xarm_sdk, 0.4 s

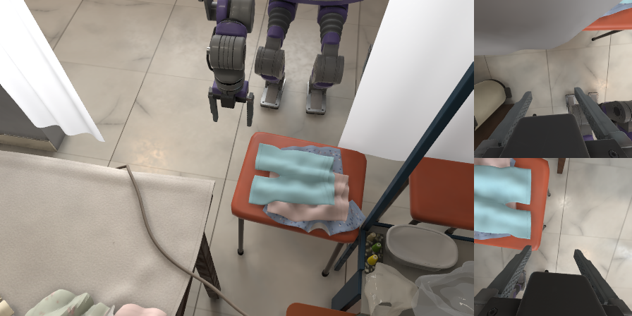R 571 -150 553, 0 0 -100, 0 -100 0, 80. L 380 226 570, 0 0 -100, 0 -100 0, 80. Camera 1170 3 1391, -50 -12 -86, -19 98 -3
right.set_servo_cartesian([570.6, -150.1, 552.9, -180.0, 0.0, 0.0])
right.set_gripper_position(850)
left.set_servo_cartesian([380.0, 225.9, 569.7, -180.0, 0.0, 0.0])
left.set_gripper_position(850)

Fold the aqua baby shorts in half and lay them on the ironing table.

right.set_servo_cartesian([570.6, -150.1, 546.2, -180.0, 0.0, 0.0])
left.set_servo_cartesian([380.0, 225.9, 562.7, -180.0, 0.0, 0.0])
